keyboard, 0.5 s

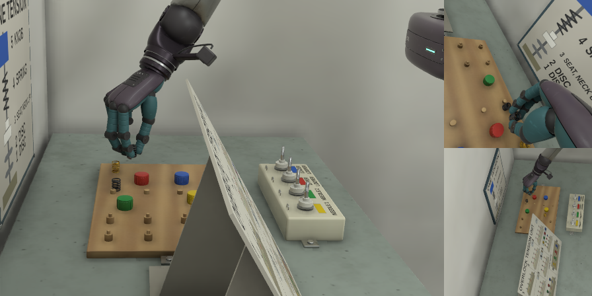R -136 355 1085, 0 100 0, -72 0 -69, 7, tips 15 36 124, 24 58 126, 6 58 125, -10 40 58, -21 39 53. Base. Camera 423, 2 30 95, 100 -5 0

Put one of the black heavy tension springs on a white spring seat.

> d96 r22 s45 q7 x7 ring -1 1 -2 little -1 1 -2
